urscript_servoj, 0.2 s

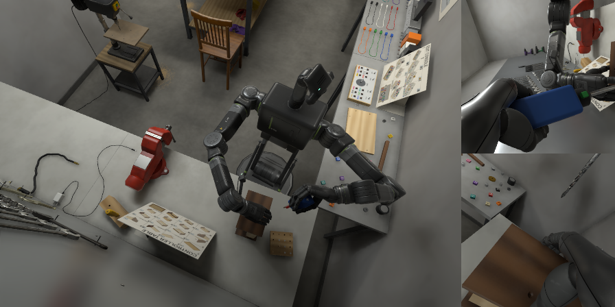R joints 92 4 -68 53 111 -87 -48, 496 76 305, -8 2 -100, -21 98 3, 96, tips 15 -19 120, 21 112 121, 4 111 123, -13 111 119, -28 105 102. L joints 106 61 -59 100 119 -58 -72, 467 193 557, 84 -29 -46, 24 96 -16, 7, tips 15 -33 123, 20 -63 124, 5 -46 122, -13 -53 121, -27 -56 109. Torso joints 375. Base. Camera 715 83 1380, -35 -21 -91, -51 86 -1
servoj([1.6097, 0.0705, -1.1792, 0.9299, 1.9365, -1.5264, -0.8352]) # right
rq_move(0) # right
set_thumb([0.015, -0.019, 0.120]) # right
set_index([0.021, 0.112, 0.121]) # right
set_middle([0.004, 0.111, 0.123]) # right
set_ring([-0.013, 0.111, 0.119]) # right
set_little([-0.028, 0.105, 0.102]) # right
servoj([1.8505, 1.0627, -1.0295, 1.7472, 2.0734, -1.0147, -1.2535]) # left
rq_move(236) # left
set_thumb([0.015, -0.033, 0.123]) # left
set_index([0.020, -0.063, 0.124]) # left
set_middle([0.005, -0.046, 0.122]) # left
set_ring([-0.013, -0.053, 0.121]) # left
set_little([-0.027, -0.056, 0.109]) # left
set_torso([0.375])
set_base([0.000, 0.000, 0.0000])

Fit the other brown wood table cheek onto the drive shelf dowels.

servoj([1.5994, 0.0725, -1.1825, 0.9346, 1.9323, -1.5227, -0.8391]) # right
set_thumb([0.012, -0.002, 0.124]) # right
set_index([0.020, 0.099, 0.125]) # right
set_middle([0.005, 0.102, 0.124]) # right
set_ring([-0.012, 0.103, 0.122]) # right
servoj([1.8532, 1.0603, -1.0298, 1.7440, 2.0738, -1.0188, -1.2510]) # left
rq_move(255) # left
set_thumb([0.015, -0.059, 0.113]) # left
set_index([0.020, -0.047, 0.119]) # left
set_middle([0.004, -0.045, 0.121]) # left
set_ring([-0.012, -0.050, 0.120]) # left
